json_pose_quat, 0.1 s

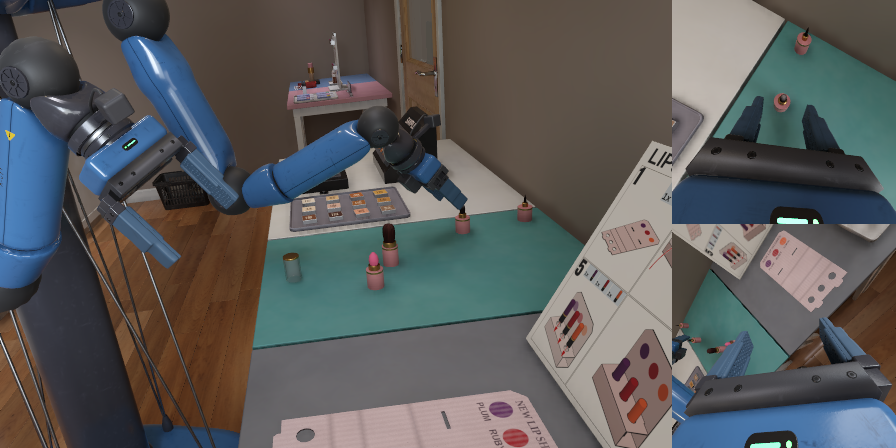R 537 -21 247, 51 35 -79, 15 -94 -31, 94. L 501 570 85, 27 60 -75, 91 -42 -1, 56. Base. Camera 1041 -316 447, -65 67 -36, 74 66 -11
{"right": {"position": [0.537, -0.021, 0.247], "rotation": [0.174, -0.945, -0.030, -0.276], "gripper": 0.094}, "left": {"position": [0.501, 0.570, 0.085], "rotation": [0.193, -0.788, -0.504, -0.297], "gripper": 0.056}, "base": [0.000, 0.000, 0.000]}

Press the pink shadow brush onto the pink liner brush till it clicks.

{"right": {"position": [0.537, -0.021, 0.246]}, "left": {"position": [0.502, 0.572, 0.082]}}
